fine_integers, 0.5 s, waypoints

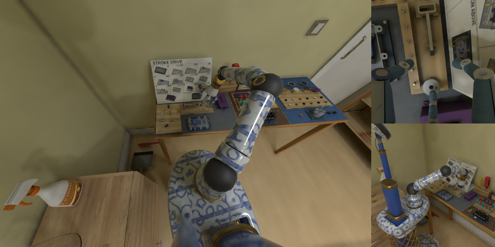R 586 -159 52, 11 30 -95, 71 -69 -13, 90, tips 0 -52 147, 45 26 146, -48 27 146. Base. Head -14 57. Camera 7 133 728, 52 -13 -84, -25 -97 0
58619,-15918,5165,-26696,-10931,-3247,8968,0,-5177,14667,4493,2560,14618,-4776,2735,14642,0,0,0,-2513,10009

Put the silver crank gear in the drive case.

58034,-17378,4972,-24117,-18405,-2293,8807,0,-5203,14667,4537,2571,14619,-4565,2656,14644,2,-1,-2,-2534,10001
